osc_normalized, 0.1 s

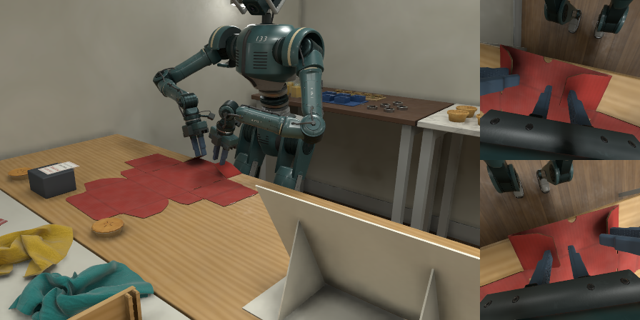R 352 -49 52, 0 31 -95, -1 95 31, 31. L 351 61 52, 0 -29 -96, -1 96 -29, 30. Base. Camera 1384 1257 586, -65 -68 -32, -72 69 -1

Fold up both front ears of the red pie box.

[-0.001, -0.080, 0.068, -0.036, 0.000, 0.000, 0.45, -0.001, 0.081, 0.068, 0.045, 0.001, 0.000, 0.45, 0.000, 0.000, 0.000]
